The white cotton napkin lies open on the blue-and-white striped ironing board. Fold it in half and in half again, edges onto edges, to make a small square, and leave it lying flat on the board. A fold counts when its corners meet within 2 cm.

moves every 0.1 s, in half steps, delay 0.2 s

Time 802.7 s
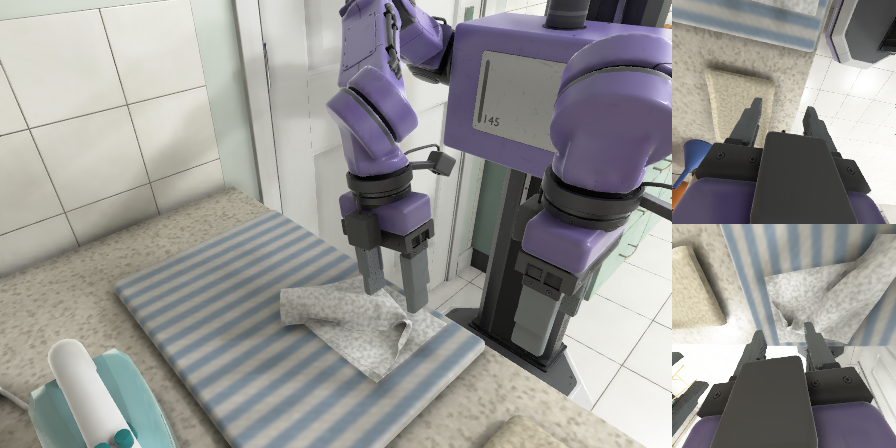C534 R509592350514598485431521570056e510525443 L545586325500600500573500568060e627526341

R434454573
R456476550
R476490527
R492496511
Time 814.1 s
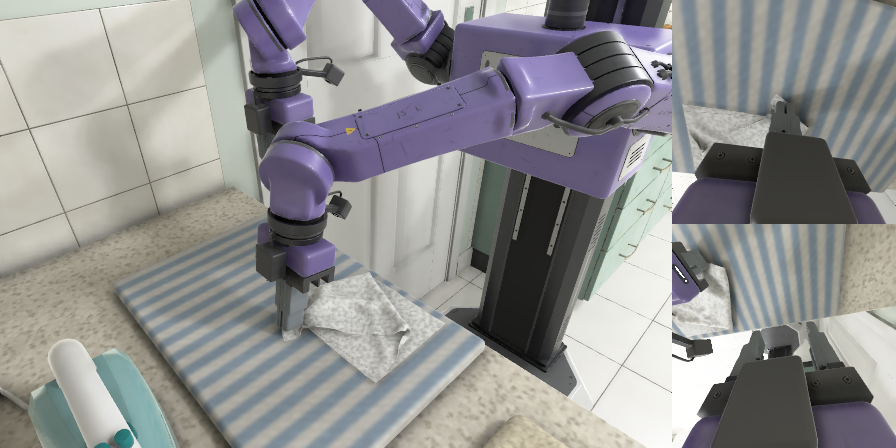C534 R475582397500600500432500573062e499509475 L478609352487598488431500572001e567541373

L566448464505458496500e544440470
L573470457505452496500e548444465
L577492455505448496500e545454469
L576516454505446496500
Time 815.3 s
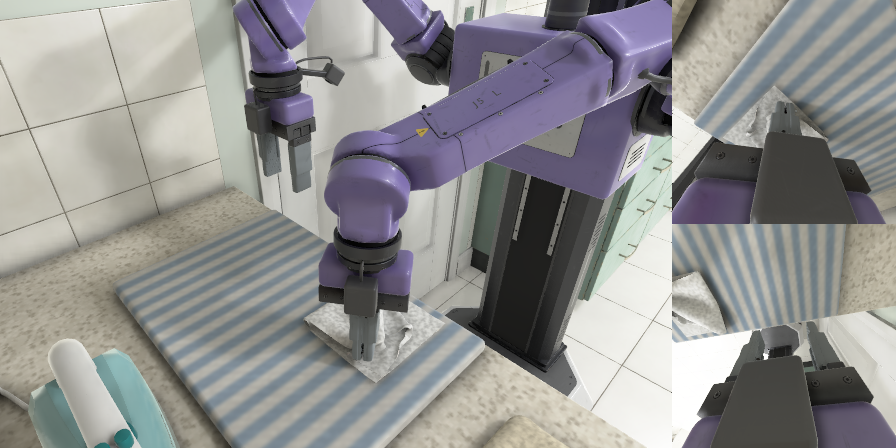C534 R475582397500600500432500573062e499509475 L502609337498599490402500518001e579528364

hold
hold
L501500498500500500517
L502500497500500500525
L502496497
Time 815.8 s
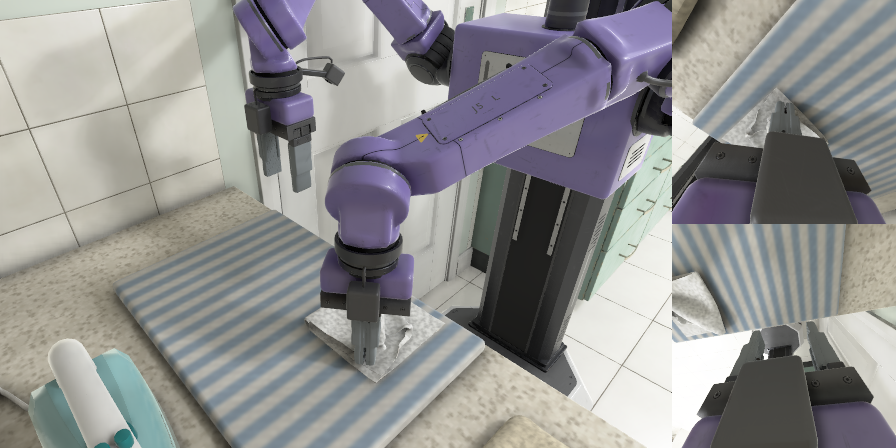C534 R475582397500600500432500573062e499509475 L502610337499599490401500517004e579528364

L504488498
L504468501
L505452504499504502497
L505448506499522504500
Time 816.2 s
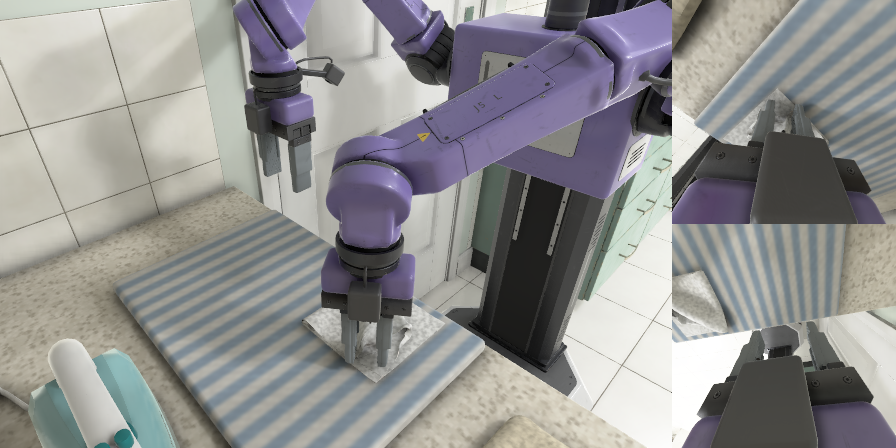C534 R475582397500600500432500573062e499509475 L503609336498599490401500517026e580527364

L506452509500544507497
L507466510500560507500e543478472
L507478510499568509500
L507488510499570509500
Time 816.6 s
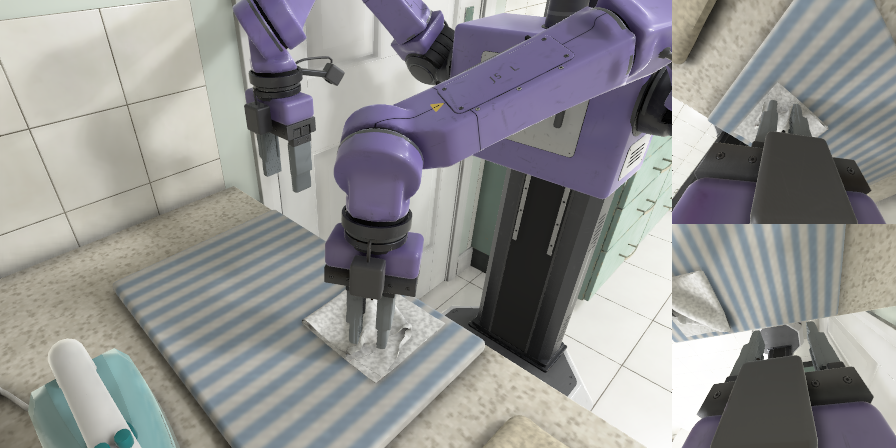C534 R475582397500600500432500573062e499509475 L503601337494599490406498533020e584522363

R501502498500500500495 L506492509497570508495
R503504490497500498500 L506494512496572509500
R507510480494500495495 L506496512494572508497
R510514470490500493500 L506498512492574507500
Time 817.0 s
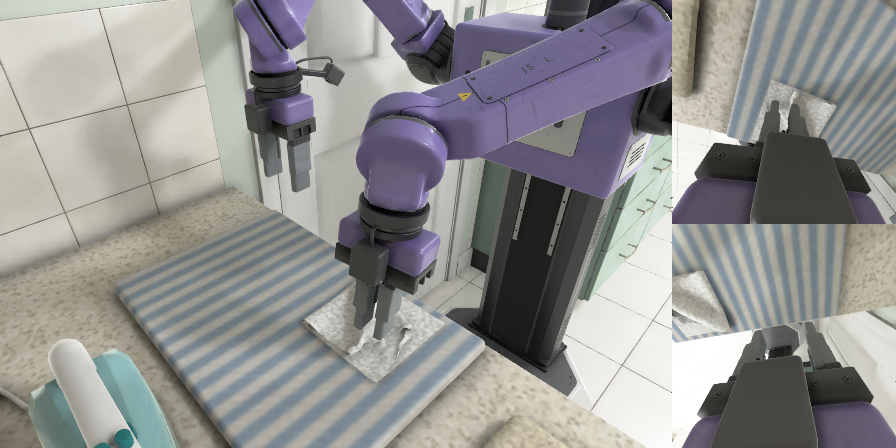C534 R475582397500600500432500573057e498509475 L504600339486599492425495566015e591521358

R511516464490500493492 L507500510491574509500e536512467
R515520456488500489500 L507502510490574507500e535516466
R516524447487500488491 L506502512490574507496e535518466
R519528440483500485500 L506502512487572508500e531516471
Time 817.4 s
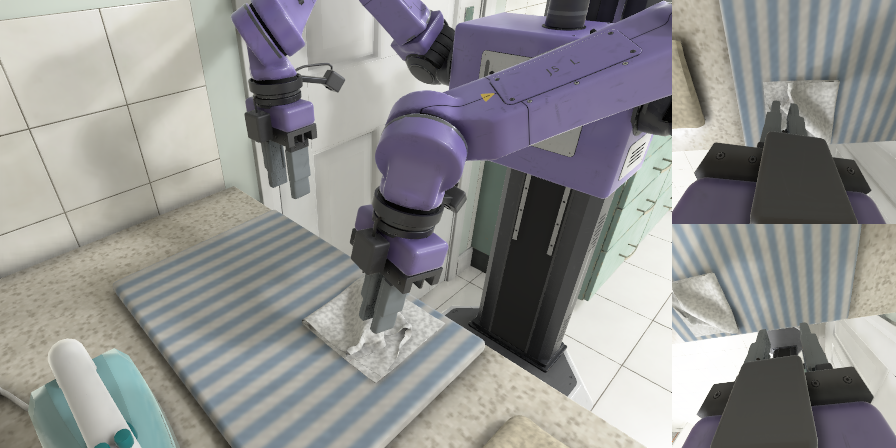C534 R477585392504600496432506573044e497511473 L505599341480598495456495590012e597522353

R520530438483500485492 L506502512485572507500e530518472
R521530436482500484500 L507502510484572505500
R521530436482500484491 L506502512484572505493
R520530435482500484500 L507502510482572507500
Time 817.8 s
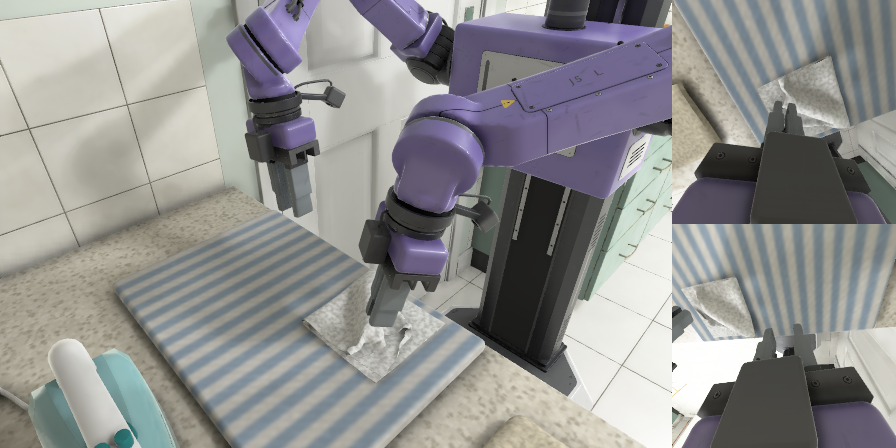C534 R480589382512598487433518572027e495516468 L506600343474597497493502600007e601525348

R520530435482500484492e481544471 L508504513481572506500
R520530435482500484500e482546470 L506504512480572507500
R521530436482500484490e484548468 L506504512478572506500
R521530436482500484500e489546467 L506504512476572505500
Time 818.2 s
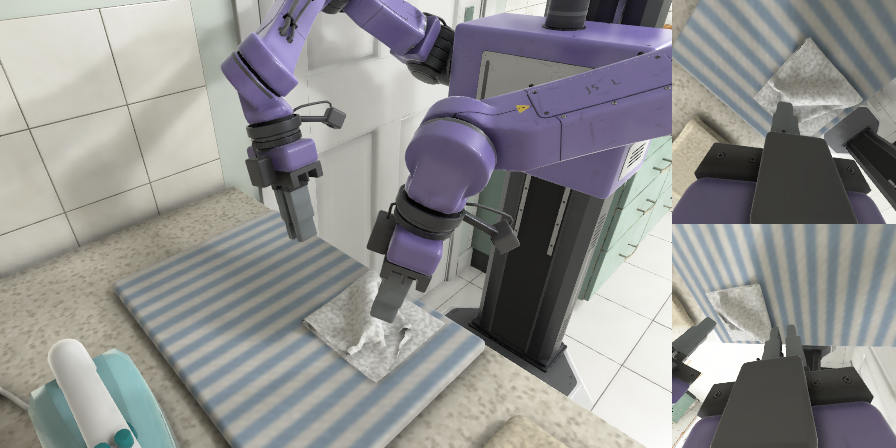C534 R483594372520596479435530570010e492523463 L507600344470595498531512594000e605527345

R521530436483500485500e492548467 L507504510475570507500
R519526440483502485500 L508506513474570506500
R518526444485502487500 L507508510473570507500
R517524446485500487500 L508508513471570506500e519520484
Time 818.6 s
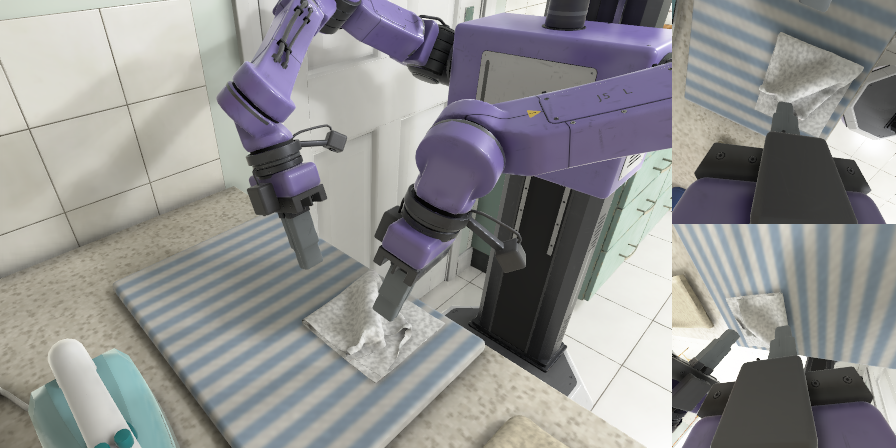C534 R486598363528591470438541567000e491530458 L508601346466594498563524574000e608530342

R518524449487500488500 L508510513470570508500e522522484
R516522450487500488500 L508512513465576507500e523526482
R516522455488500489500 L508514513463580507500
R509516467490500493500 L506512512468562506500
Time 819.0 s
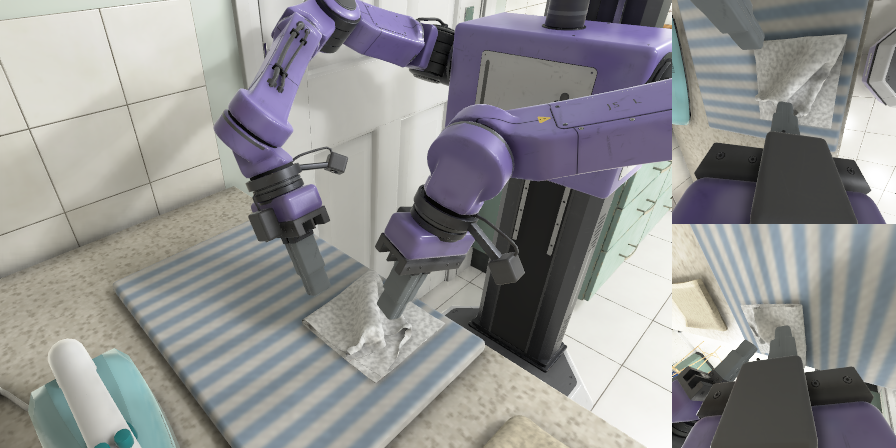C534 R489602354534587464441550564000e491537454 L509602348462592496584536541000e612533340

R506508482494500495500
L502502504492516501500
hold
R500500500 L500500500500502500500
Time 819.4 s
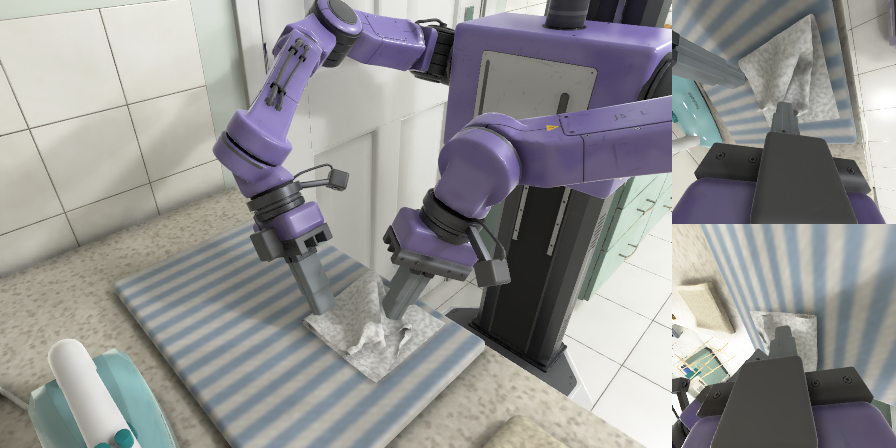C534 R490604350537584461443554561000e491540451 L510604349458591495590542512000e614535339

hold
hold
R500516500 L497514508
R500532500 L493526512
R500542500 L491536513
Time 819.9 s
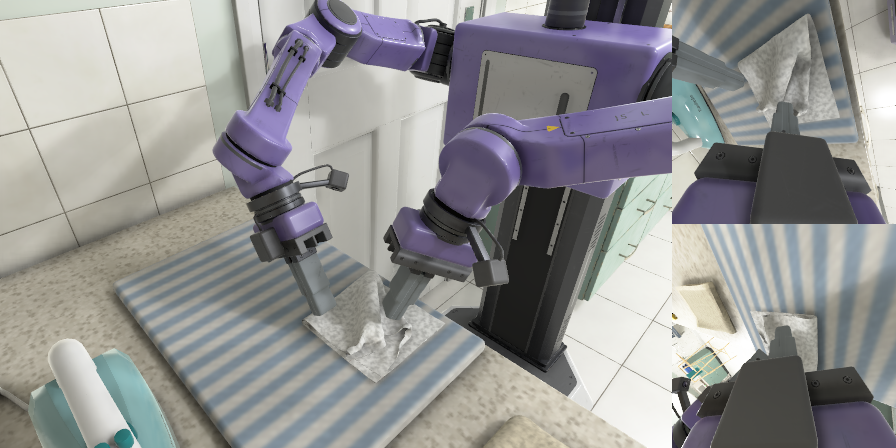C534 R490604350537584460443554561000e491541451 L510604349458591495590542511000e614535339

R500540500 L490538507
R500532500 L490532503
R500524500 L492524501
R500516500 L494516501
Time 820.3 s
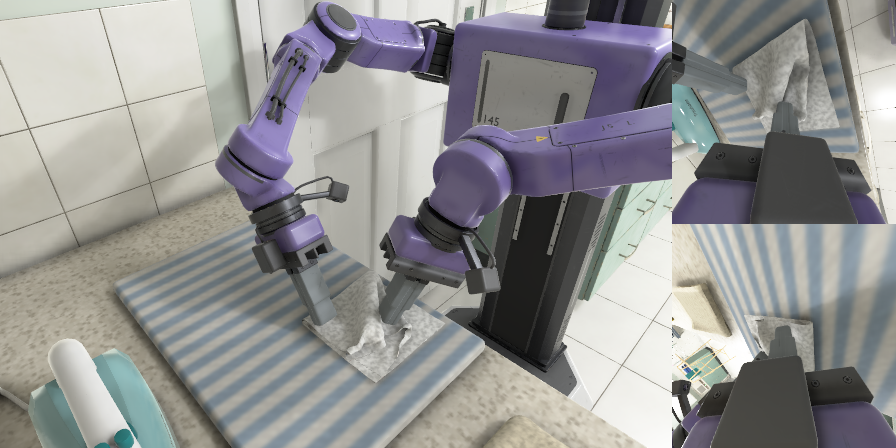C534 R490610350537584460443555561000e491543451 L509609351458591495590542511000e611537339

R499510502 L497512500
L502508501500496500500
L505504504501492498500
L513502509502486497500
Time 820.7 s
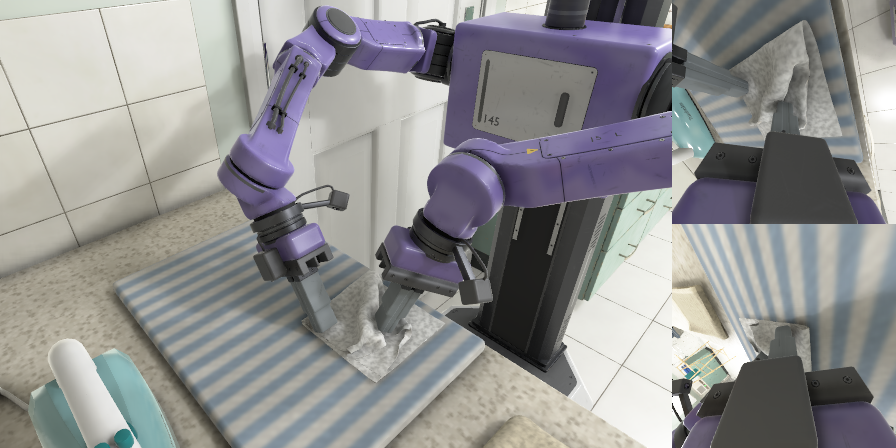C534 R490612350537584460443555561000e490544450 L508612351458591495590542511000e610538339

L519502514504480495500e505488504
L524502515505476496500
L525502513505474496500
L519502509504480498500
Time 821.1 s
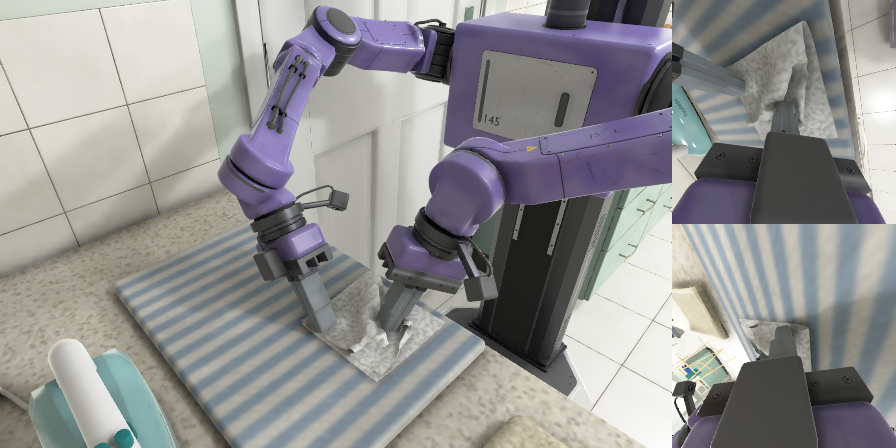C534 R490612350537584460443555561000e490544451 L510612353460591493589541518000e610536339

L511502505
L503502502501494498500
hold
hold
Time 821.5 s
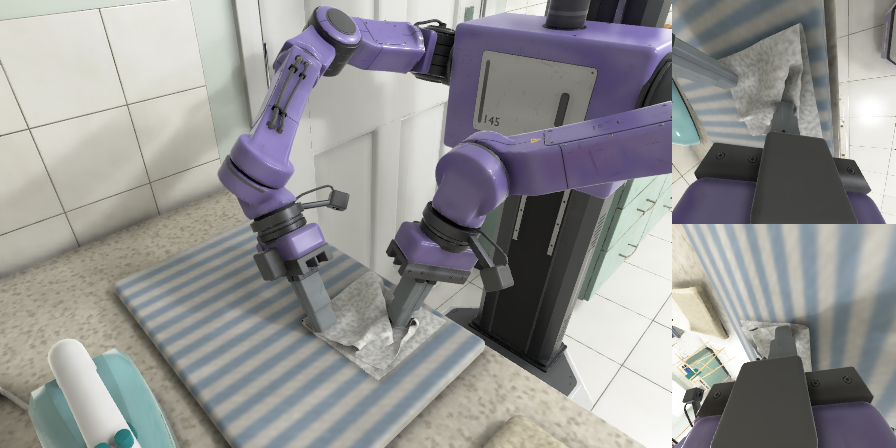C534 R490612350537583460443555561000e490544451 L513612354461592490587540528000e611534340

hold
L503502500503496490500
L507502500507492480500
L513502502510488473500
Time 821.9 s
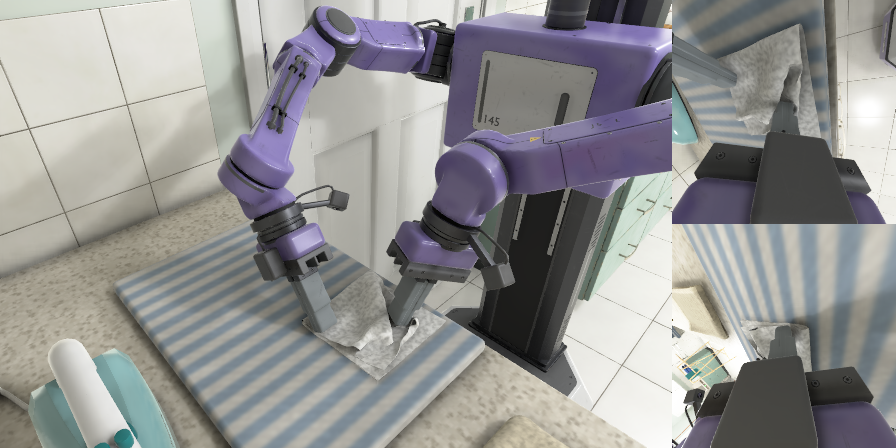C534 R490612350537584460443555561000e490544451 L513612354462592490588539529000e610534340

L518502503512484469500
L520502503511480471500
L523502502510478473500
L523502502509480477500
